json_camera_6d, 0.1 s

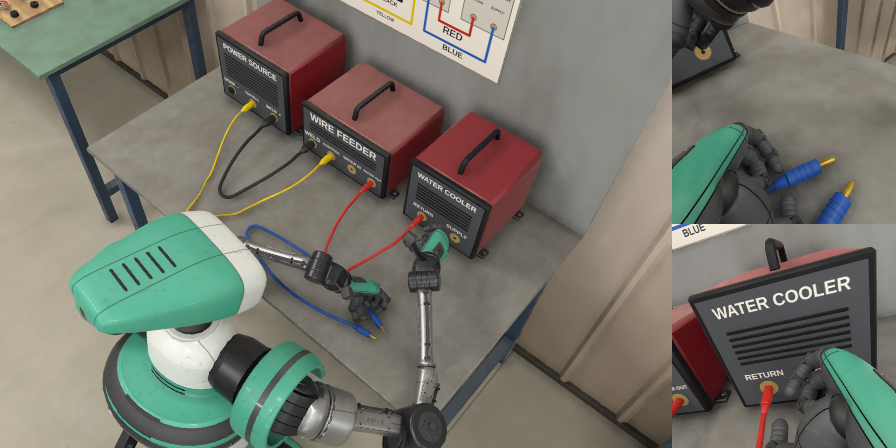R 210 23 1625, -37 -22 90, 84 -50 23, 14, tips 17 27 106, 17 67 108, 6 44 74, -10 40 66, -22 40 59. L 91 237 1592, 17 86 49, -88 36 -32, 12, tips 18 -27 106, 18 -66 107, 6 -43 74, -10 -40 66, -21 -39 60. Base. Camera 1398, 2 -61 -79
{"right": {"position": [0.210, 0.023, 1.625], "rotation": [-0.399, -0.839, -0.369, 0.837, -0.498, 0.226], "gripper": 0.014, "thumb": [0.017, 0.027, 0.106], "index": [0.017, 0.067, 0.108], "middle": [0.006, 0.044, 0.074], "ring": [-0.010, 0.040, 0.066], "little": [-0.022, 0.040, 0.059]}, "left": {"position": [0.091, 0.237, 1.592], "rotation": [0.450, 0.374, -0.811, -0.877, 0.359, -0.321], "gripper": 0.012, "thumb": [0.018, -0.027, 0.106], "index": [0.018, -0.066, 0.107], "middle": [0.006, -0.043, 0.074], "ring": [-0.010, -0.040, 0.066], "little": [-0.021, -0.039, 0.060]}, "base": [0.000, 0.000, 0.000]}

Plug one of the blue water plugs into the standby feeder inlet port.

{"right": {"position": [0.210, 0.023, 1.626], "rotation": [-0.398, -0.840, -0.369, 0.838, -0.497, 0.227], "gripper": 0.014, "thumb": [0.017, 0.026, 0.107], "index": [0.018, 0.067, 0.108], "middle": [0.006, 0.044, 0.074], "ring": [-0.010, 0.040, 0.066], "little": [-0.021, 0.040, 0.058]}, "left": {"position": [0.090, 0.238, 1.594], "rotation": [0.450, 0.374, -0.811, -0.877, 0.358, -0.322], "gripper": 0.012, "thumb": [0.018, -0.028, 0.106], "index": [0.018, -0.066, 0.107], "middle": [0.006, -0.043, 0.074], "ring": [-0.010, -0.040, 0.065], "little": [-0.021, -0.039, 0.060]}, "base": [0.000, 0.000, 0.000]}
